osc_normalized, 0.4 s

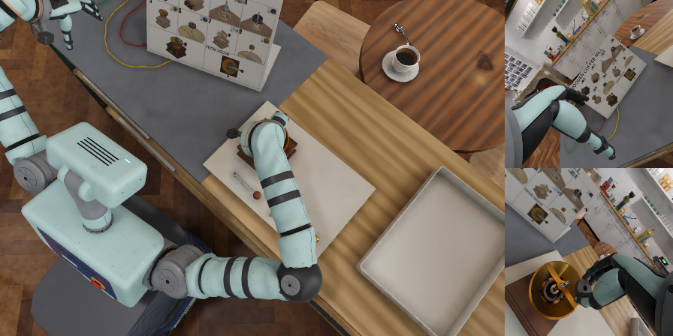R 542 -225 198, 0 -1 -100, 100 7 0, 23, tips 12 20 105, 18 55 105, 3 56 106. L 445 246 371, 0 0 -100, -100 0 0, 81, tips 13 10 103, 18 -89 104, 3 -90 105. Base. Camera 199 -383 1073, 25 17 -95, 56 -83 0

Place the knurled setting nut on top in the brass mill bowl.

[0.029, 0.115, -0.100, 0.006, 0.008, 0.076, 0.78, 0.000, 0.000, 0.000, 0.000, 0.000, 0.000, 0.000, 0.000, 0.000, 0.001, 0.001, 0.000, 0.000, 0.000, 0.000, -1.00, 0.000, 0.000, 0.000, 0.000, 0.000, 0.000, 0.000, 0.000, 0.000, 0.000, 0.000, 0.000]
